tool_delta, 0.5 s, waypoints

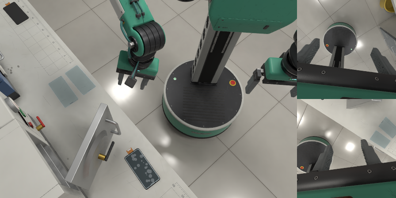R -56 707 377, -24 97 -6, -97 -23 11, 60. L 327 614 304, 0 100 0, -100 0 8, 110. Camera 1909, 0 91 41, 100 0 0

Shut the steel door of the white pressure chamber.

R635444554450525506500 L499501500500500500500
